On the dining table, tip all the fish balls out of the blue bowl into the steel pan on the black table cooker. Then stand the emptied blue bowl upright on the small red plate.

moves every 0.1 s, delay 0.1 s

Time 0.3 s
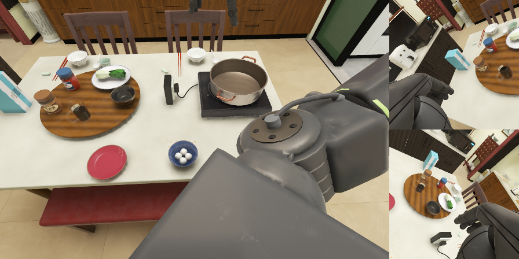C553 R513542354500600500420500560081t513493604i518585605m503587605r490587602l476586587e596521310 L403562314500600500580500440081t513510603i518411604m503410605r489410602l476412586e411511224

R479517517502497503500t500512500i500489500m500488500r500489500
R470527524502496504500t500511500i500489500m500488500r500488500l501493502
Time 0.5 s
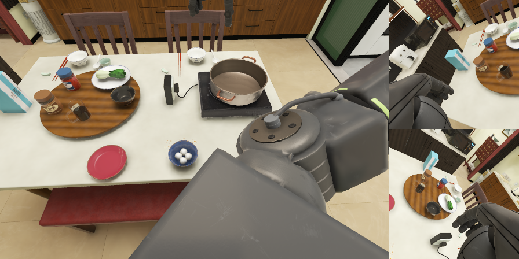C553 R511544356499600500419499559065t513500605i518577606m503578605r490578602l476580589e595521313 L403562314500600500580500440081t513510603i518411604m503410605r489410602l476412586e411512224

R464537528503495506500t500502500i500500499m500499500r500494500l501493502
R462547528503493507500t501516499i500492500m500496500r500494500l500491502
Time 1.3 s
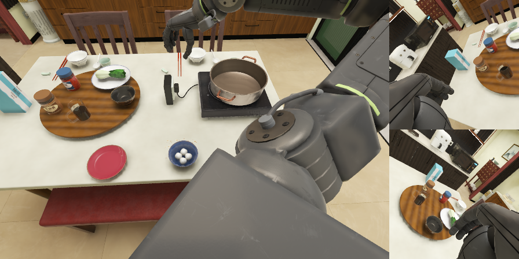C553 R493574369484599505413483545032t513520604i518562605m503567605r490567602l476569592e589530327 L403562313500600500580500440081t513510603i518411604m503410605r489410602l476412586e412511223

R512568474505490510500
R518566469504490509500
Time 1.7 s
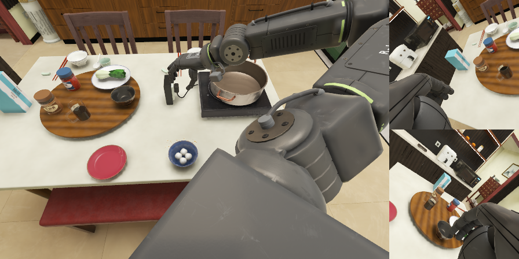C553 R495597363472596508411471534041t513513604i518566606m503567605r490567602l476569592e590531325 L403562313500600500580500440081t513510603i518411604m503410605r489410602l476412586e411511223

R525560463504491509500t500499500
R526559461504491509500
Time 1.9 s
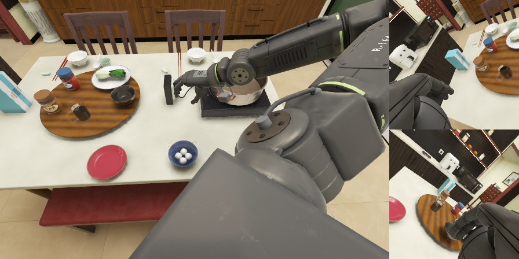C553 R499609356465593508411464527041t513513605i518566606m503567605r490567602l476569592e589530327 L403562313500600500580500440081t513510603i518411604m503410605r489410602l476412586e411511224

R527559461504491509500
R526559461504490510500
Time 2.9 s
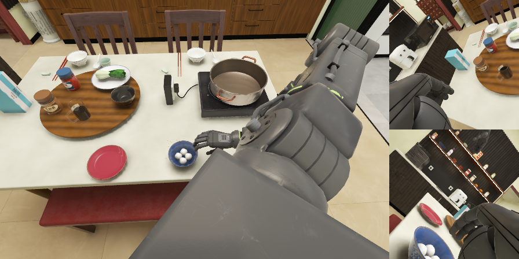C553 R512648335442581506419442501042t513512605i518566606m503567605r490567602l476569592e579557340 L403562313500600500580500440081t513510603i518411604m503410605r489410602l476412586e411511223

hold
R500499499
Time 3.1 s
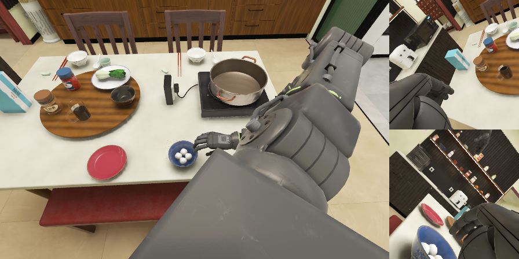C553 R512649335442581506419442500042t513512605i518566606m503567605r490567602l476569592e579558340 L403562313500600500580500440081t513510603i518411604m503410605r489410602l476412586e411511223

hold
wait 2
R500499498
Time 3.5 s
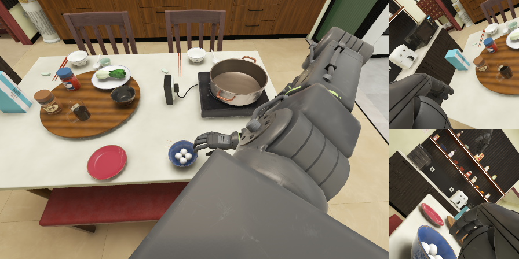C553 R512649335442581506419442500042t513512605i518566606m503567605r490567602l476569592e579558340 L403562313500600500580500440081t513510603i518411604m503410605r489410602l476412586e411511223

hold
hold
R501499498
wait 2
R500499499
R500500499t500504500i500496500m500496500r500497500l500498500
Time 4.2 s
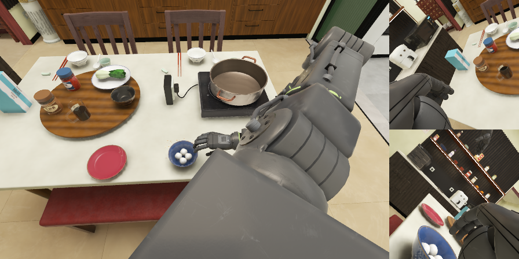C553 R512649335442581506419442500042t513512605i518566606m503567605r490567602l476569592e579557340 L403562313500600500580500440081t513510603i518411604m503410605r489410602l476412586e411511223

R498504499t500505500i500495500m500495500r500495500l500496500
R496510498t500505500i500494500m500495500r500495500
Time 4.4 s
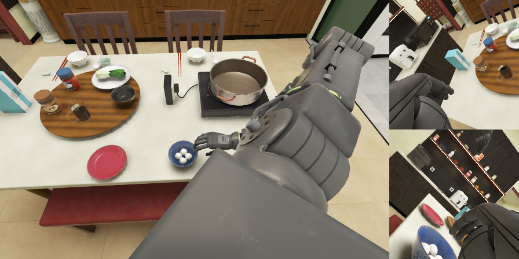C553 R512649335442581506419442500039t513513605i518565606m503565605r490566602l476568592e579557340 L403562313500600500580500440081t513510603i518411604m503410605r489410602l476412586e411511223

R492520497t500505500i500494500m500495500r500495500l501496500
R488528497t500504500i500494500m500495500r500495500l501496500
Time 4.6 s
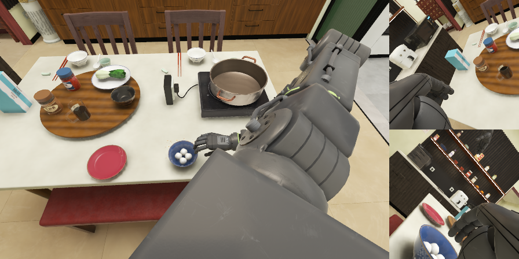C553 R511652335442581506419442500031t513517605i518560606m503561605r490562602l477565592e577560341 L403562313500600500580500440081t513510603i518411604m503410605r489410602l476412586e411512224

R485532497t500504500i500494500m500495500r500495500l500496500
R484530498t500504500i500494500m500495500r500495500l500496500
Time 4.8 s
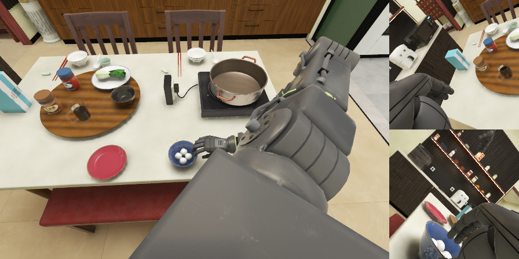C553 R509656335442581506419441500027t513519605i518557606m503559605r490559602l477563592e576563341 L403562314500600500580500440081t513510603i518411604m503410605r489410602l476412586e411512224

R486524498t500504500i500494500m500495500r500494500l500496500
R490516499t500505500i500494500m500495500r500495500l500495500
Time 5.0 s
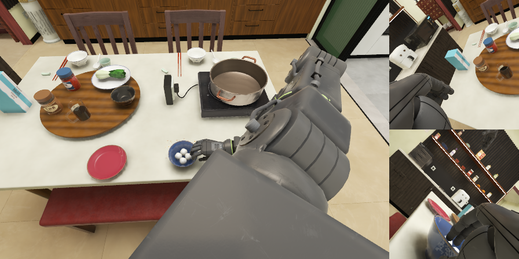C553 R506661335442581506419441500021t513521605i518554606m503556605r490556602l477561592e574568342 L403562313500600500580500440081t513510603i518411604m503410605r489410602l476412586e411511223

R494509499t500505500i500494500m500495500r500494500l500495500
Rt500505500i500493500m500495500r500494500l500495500
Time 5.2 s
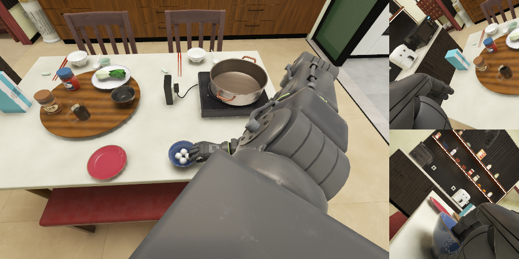C553 R505664334442581506419441500015t513524605i518550606m503553605r490553602l477558592e572572342 L403562313500600500580500440081t513510603i518411604m503410605r489410602l476412586e411511223

Rt500505500i500498499m500494500r500494500l500494500
Rt500505500m500494500r500494500l500494500
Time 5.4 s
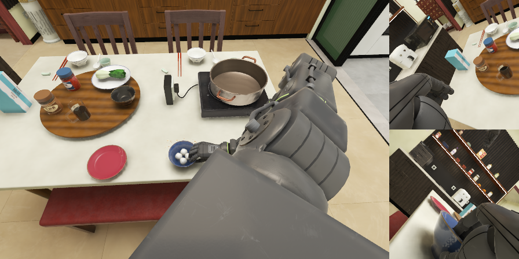C553 R504664335442581506419442500008t513527605i518547606m503549606r490548603l477554592e571573342 L403562313500600500580500440081t513510603i518411604m503410605r489410602l476412586e411511223

Rt500505500i500501499m500494500r500494500l500494500
Rt500505500m500495500l500494500
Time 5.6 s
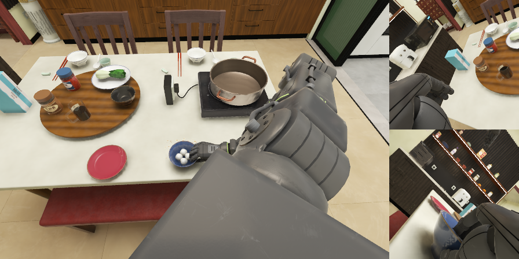C553 R504664335442581506419442500004t513530605i518548605m503545606r490545603l477550592e571573342 L403562313500600500580500440081t513510603i518411604m503410605r489410602l476412586e411511223

Rt500510496i500495498m500498498r500496500l500493500
Rt502523489i499487495m500495496
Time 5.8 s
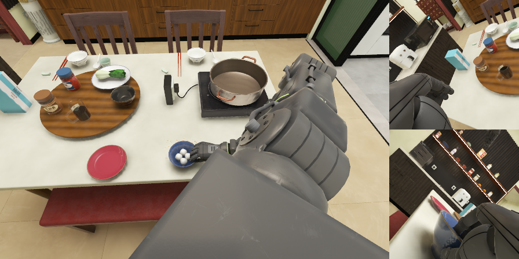C553 R504664335442581506419442500001t513532605i518548605m503543605r489543603l476546592e571573342 L403562313500600500580500440081t513510603i518411604m503410605r489410602l476412586e411511223

R500496499t503525486i499485493m500495496l501497499
R500492499t503527485i499483492m501495497r500499499l502496499
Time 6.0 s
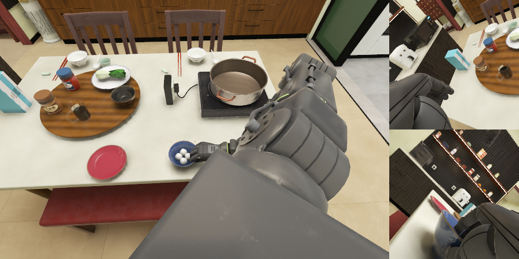C553 R504664335442581506419442500000t514534604i518547605m503542604r489542603l476545593e571573342 L403562313500600500580500440081t513510603i518411604m503410605r489410602l476412586e411511223

R500482499500500501500t502527484i499481491m501494497r501496498
R500471499i499480491r501494497l501497499
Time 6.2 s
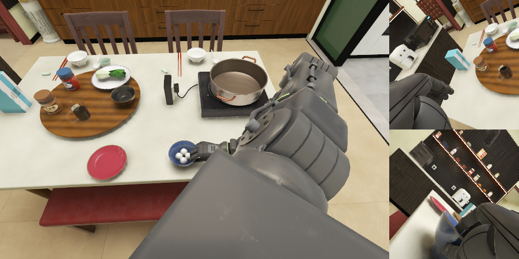C553 R504662335442581506419442500000t516536603i515547605m504541603r490541602l477543592e572571342 L403562313500600500580500440081t513510603i518411604m503410605r489410602l476412586e411511223

R500461499500500502500t500526486m500494497r501496498
R501457498i500479490
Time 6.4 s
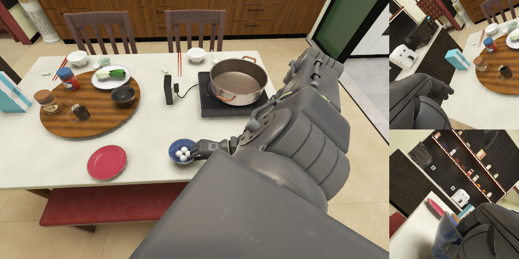C553 R504657335442581506419441500000t517536603i518547605m504540603r490539602l478542592e574567342 L403562313500600500580500440081t513510603i518411604m503410605r489410602l476412586e411511223

R501460498500500502500t499528483l499499500
R501469498t500532479i498477487m501494497r500497498
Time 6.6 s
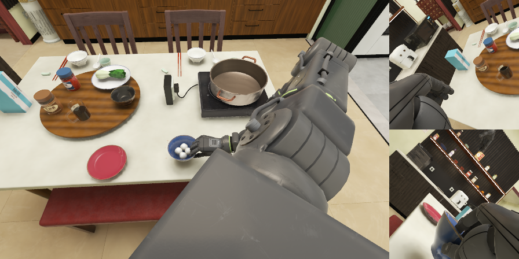C553 R504652334441581506419441501000t517535603i518547605m503540603r490539602l478542591e576564341 L403562313500600500580500440081t513510603i518411604m503410605r489410602l476412586e411511223

R500480499t501535475i498475485m501493496r501496498
Rt501536474i498473484m500492495l500498499
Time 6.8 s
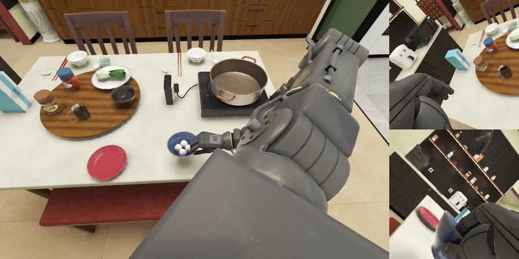C553 R504647335441580506420441501000t517536603i517547605m505540603r490539601l477542592e578559341 L403562313500600500580500440081t513510603i518411604m503410605r489410602l476412586e411511223

R500495499
R500498499501500501500t500535474
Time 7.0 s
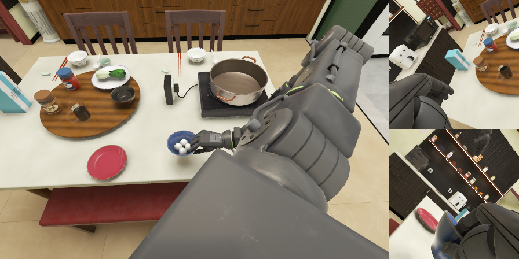C553 R504646335441580506420440501000t518536603i518547605m505540603r490539601l477541591e578557341 L403562313500600500580500440081t513510603i518411604m503410605r489410602l476412586e411511223

hold
hold
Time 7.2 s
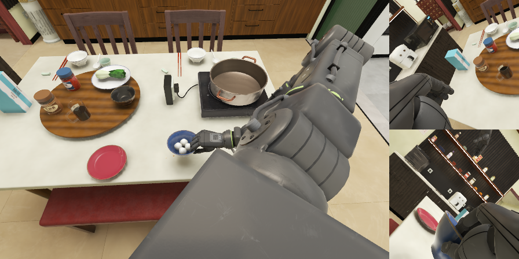C553 R504645335440580506420440500000t518536603i518547605m506540603r491538601l477541591e578557340 L403562313500600500580500440081t513510603i518411604m503410605r489410602l476412586e411511223

Rt499535474r500497498l501500500
R501497499
R501493499500502501500t498535475l501499500
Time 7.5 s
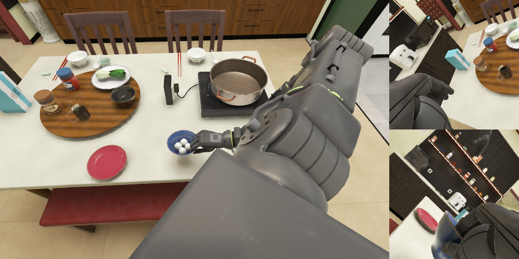C553 R504645335440580506420440500000t518536603i518547605m506540603r490538601l477541591e578557340 L403562313500600500580500440081t513510603i518411604m503410605r489410602l476412586e411511223

R503485501500505501500
R507473506500510501500
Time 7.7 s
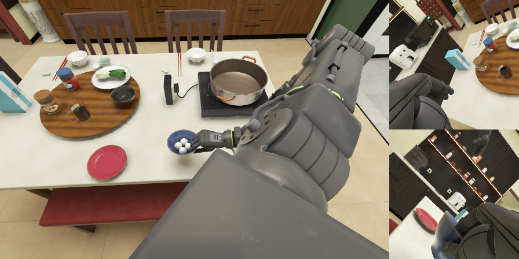C553 R504645335440580506420440501000t518536603i518547605m506540603r490538601l478541591e579557340 L403562313500600500580500440081t513510603i518411604m503410605r489410602l476412586e411511223

R512462512500514500500
R519453521500519500500e519456481
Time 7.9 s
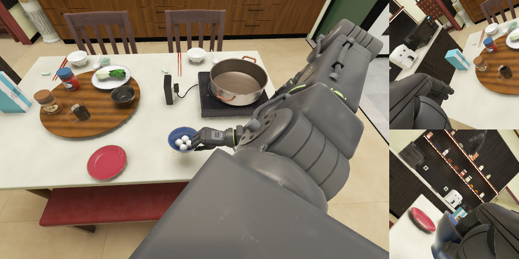C553 R506639337441580511420440508000t518536603i518547605m506540603r490538601l478541591e581551339 L403562313500600500580500440081t513510603i518411604m503410605r489410602l476412586e411511223

R525450529501522500500t497535475
R531452537501523501500
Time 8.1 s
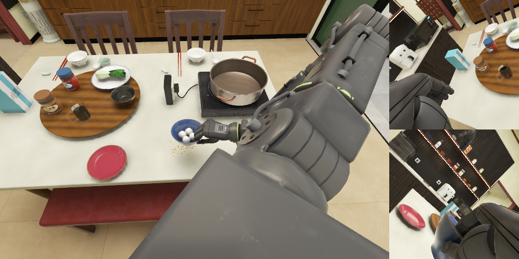C553 R509633340442580516421440514000t518536603i518547605m506540603r490538601l478541591e582547337 L403562313500600500580500440081t513510603i518411604m503410605r489410602l476412586e411511223

R535457543501523501500
R537463548501523501500t496534476
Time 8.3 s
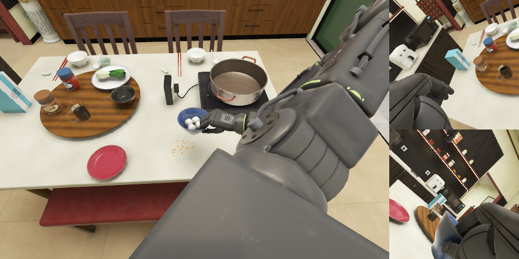C553 R514626346445580523424440524000t517536603i518547605m506540603r490538601l478541591e586539333 L403562313500600500580500440081t513510603i518411604m503410605r489410602l476412586e411512223

R538469552501522501500
R539475554502521500500
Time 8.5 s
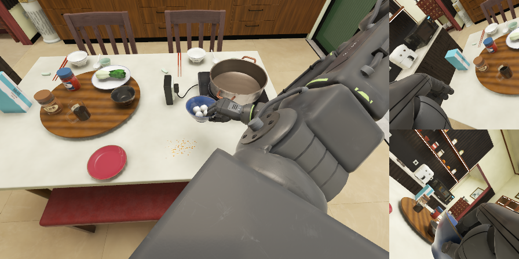C554 R515618352449580532429440536000t517536603i518547605m506540603r490538601l478541591e582529322 L396561310500600500580500440081t513510603i518411604m503410605r489410602l476412586e404510219

R540481556503520499500
R541487556505519497500
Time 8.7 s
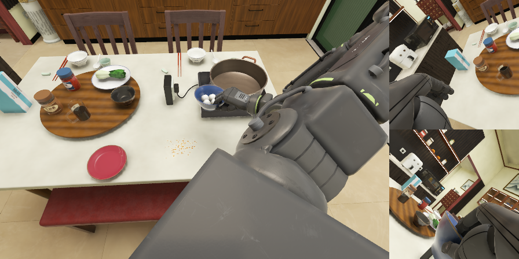C553 R526616364452580536431440541000t517536603i518547605m506540603r490538601l478541591e589528326 L403562314500600500580500440081t513510603i518411604m503410605r489410602l476412586e411512223

R542492557507517494500
R542497557509515491500
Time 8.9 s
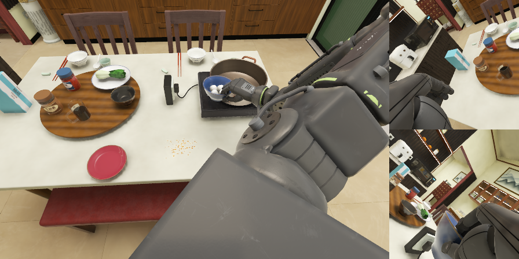C553 R534614376459580544435440547000t517536603i518547605m506540603r490538601l478541591e589526324 L403562313500600500580500440081t513510603i518411604m503410605r489410602l476412586e411512223

R541501556511513487500
R539504553513510483500
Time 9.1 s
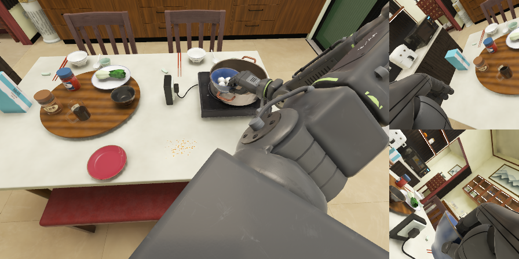C554 R535613380467579551436442550000t517536603i518547605m506540603r490538601l478541591e582526319 L396561309500600500580500440081t513510603i518411604m503410605r489410602l476412586e404510219

R536507548514508481500
R533509542514505479500
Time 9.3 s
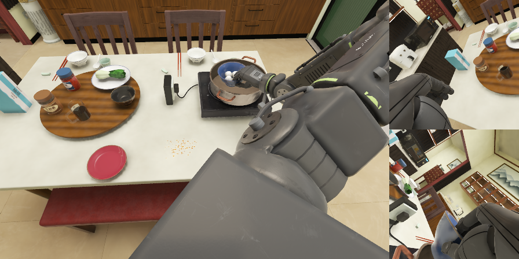C554 R541614389478578558433445549000t517536603i518547605m506540603r490539601l478541591e582527321 L396561309500600500580500440081t513510603i518411604m503410605r489410602l476412586e404510219

R530511537513504477500t495534476r501496498l502499499
R527511533513502476500
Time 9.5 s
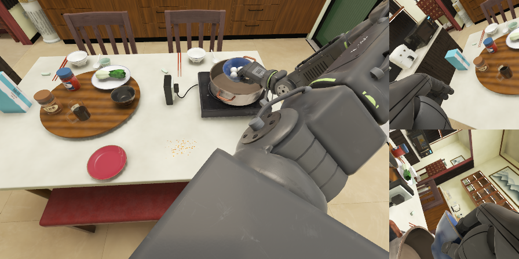C554 R546616395488576564427449547000t517536603i518547605m506540603r490539601l478541591e581529322 L396561309500600500580500440081t513510603i518411604m503410605r489410602l476412586e404510219

R524512529512501476500
R521512526511500476500
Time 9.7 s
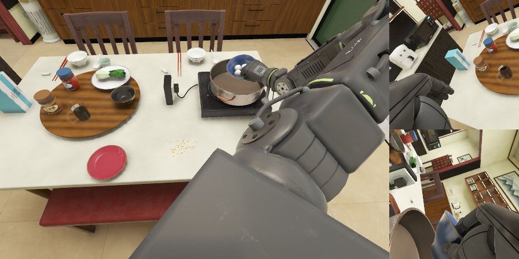C554 R551617401498573569422456544000t517536603i518547605m506540603r490539601l479541591e580531324 L396561309500600500580500440081t513510603i518411604m503410605r489410602l476412586e404510219

R519513523510499476500
R517512520510499475500
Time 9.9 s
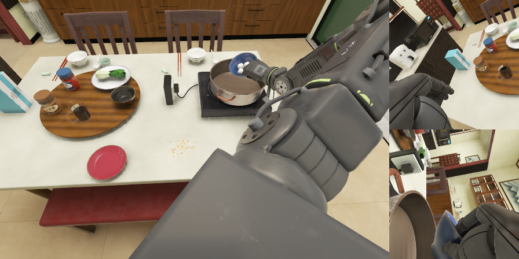C554 R554619405507568573417464542000t517536603i518547605m506540603r490539601l479541591e579534326 L396561309500600500580500440081t513510603i518411604m503410605r489410602l476412586e404510219

R516511517509498475500l500499500
R513510514509497475500
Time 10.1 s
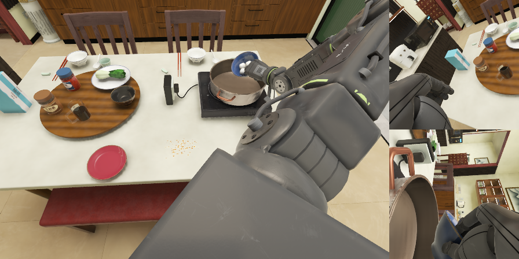C554 R557621409516563576412474540000t517536603i518547605m506540603r490539601l479541591e579535327 L396561309500600500580500440081t513510603i518411604m503410605r489410602l476412586e404510219

R512509512508496476500
R510508510507495476500
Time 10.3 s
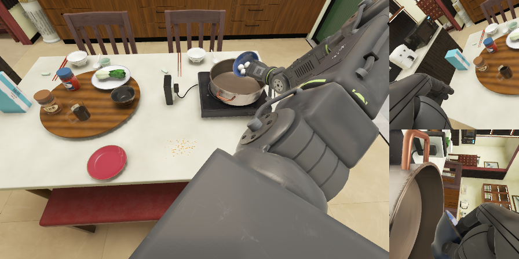C554 R562623411523557579409485537000t517536603i518547605m506540603r490539601l478542592e579538328 L398561310500600500579500439081t513510603i518411604m503410605r489410602l476412586e404511220

R509506508507494476500
R508504507507493476500
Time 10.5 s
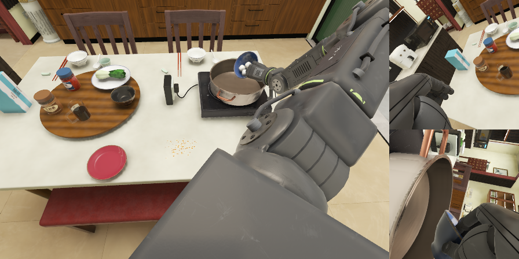C554 R561624413527551582406496533000t517536603i518547605m506540603r490539601l478542592e577538329 L396561309500600500580500440081t513510603i518411604m503410605r489410602l476412586e404510219

R507503506507493476500
R506502505506492476500
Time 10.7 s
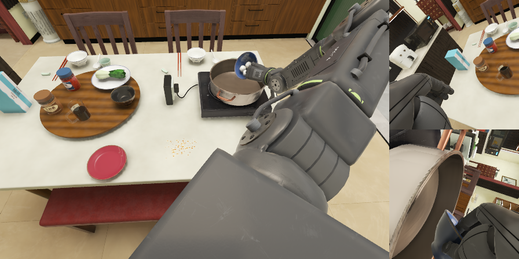C554 R565625414530544584405507530000t517536603i518547605m506540603r490539601l478542592e578540330 L398561310500600500579500439081t513510603i518411604m503410605r489410602l476412586e404511220

R505500504506491477500
R504499503506491477500
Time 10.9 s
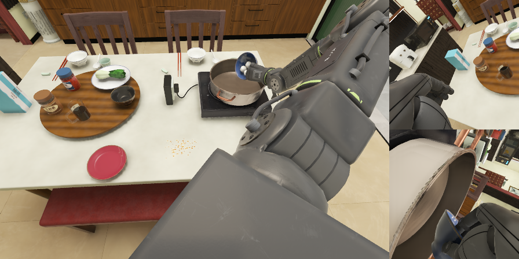C554 R565625415532539586405516527000t517536603i518547605m506540603r490539601l478542592e578540330 L398561310500600500579500439081t513510603i518411604m503410605r489410602l476412586e404511220

R503497503506491477500
R502495502506491477500
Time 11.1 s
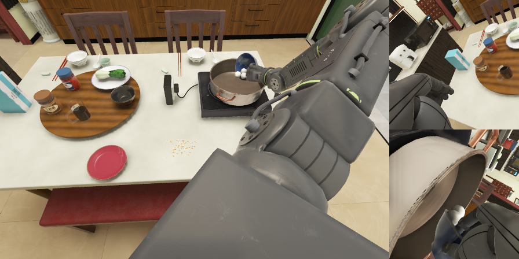C554 R566625416532531590407530522000t517536603i518547605m506540603r490539601l478542592e577540331 L398561310500600500579500439081t513510603i518411604m503410605r489410602l476412586e404511220

R502494501506491477500
R501493501506490477500
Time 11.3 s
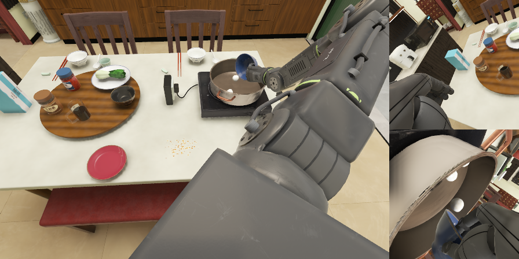C554 R564624417530524592411542518000t517536603i518547605m506540603r490539601l478542592e575539331 L396561309500600500580500440081t513510603i518411604m503410605r489410602l476412586e404510219

R501493501506490477500
R500492501506490477500
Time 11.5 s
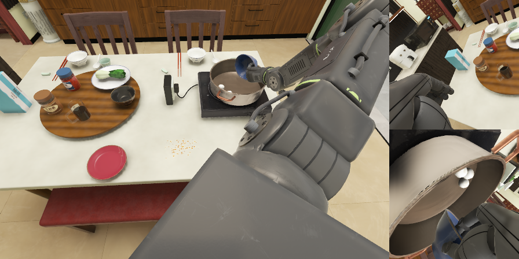C554 R564623417527517595416552515000t517536603i518547605m506540603r490539601l478542592e575539331 L396561309500600500580500440081t513510603i518411604m503410605r489410602l476412586e404510219

R500492501506491478500m499491494r501494497l501498499
R499493501505492480500e501500499
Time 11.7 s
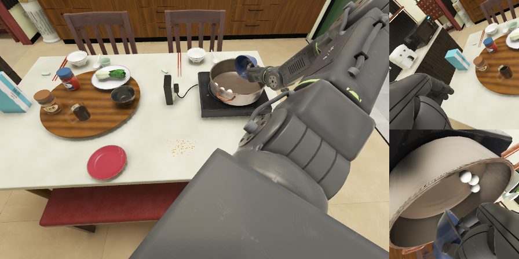C554 R564622418525513596421560512000t517536603i518547605m506540603r490539601l478542592e575539331 L396561309500600500580500440081t513510603i518411604m503410605r489410602l476412586e404510219

R499494500505493482500
R499495499503494486500i497473483m501494496
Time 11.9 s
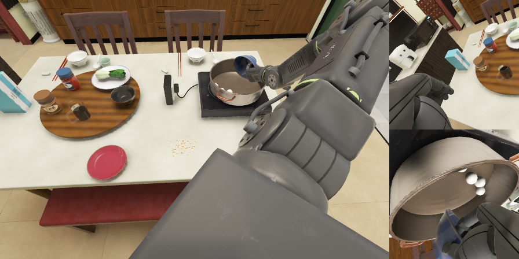C554 R564621418521507597428568511000t516536603i518547605m503539603r491539601l478541591e575538331 L396561309500600500580500440081t513510603i518411604m503410605r489410602l476412586e404510219

R499496499503496491500
R499497499502498495500
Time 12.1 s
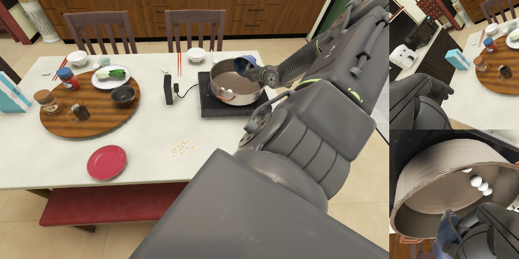C554 R564620418519504598433574510000t516536603i518547605m504540603r491539601l478541591e575538331 L396561309500600500580500440081t513510603i518411604m503410605r489410602l476412586e404510219

Rt496534476m499492495l500498499
hold
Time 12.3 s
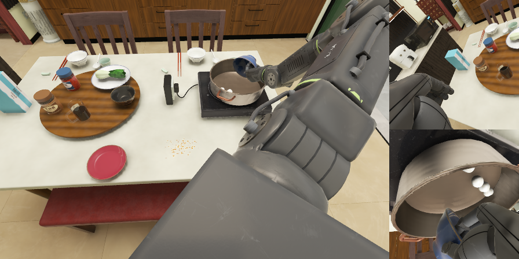C554 R564620418518502598435575510000t517536603i518547605m506540603r491539601l478541591e575538331 L396561309500600500580500440081t513510603i518411604m503410605r489410602l476412586e404510219

hold
hold
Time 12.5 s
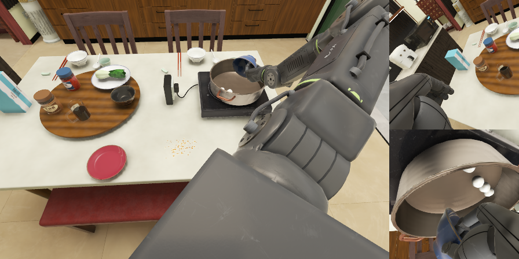C554 R563620418518502598435576510000t517536603i518547605m505540603r491539601l478541591e575538331 L396561309500600500580500440081t513510603i518411604m503410605r489410602l476412586e404510219

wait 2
R500496498500501502500
R499493497499502504500
R497488494499504509500
